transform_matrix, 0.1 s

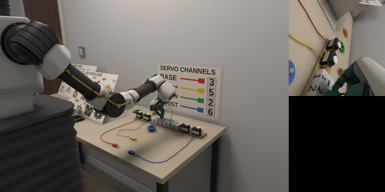R 655 -140 61, 49 3 -87, 12 99 10, 2, tips 14 35 124, 16 59 126, 7 45 62, -10 43 56, -22 42 51. Base. Camera -272 -827 492, 73 63 -27, 65 -76 -4
matrix: -0.865 0.116 0.489 0.655 0.148 0.989 0.027 -0.140 -0.480 0.096 -0.872 0.061; gripper: 0.002; thumb: 0.014 0.035 0.124; index: 0.016 0.059 0.126; middle: 0.007 0.045 0.062; ring: -0.010 0.043 0.056; little: -0.022 0.042 0.051
base: 0.000 0.000 0.000

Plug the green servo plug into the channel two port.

matrix: -0.867 0.116 0.485 0.654 0.155 0.987 0.041 -0.140 -0.474 0.111 -0.873 0.055; gripper: 0.000; thumb: 0.018 0.062 0.113; index: 0.021 0.031 0.112; middle: 0.006 0.045 0.063; ring: -0.011 0.043 0.057
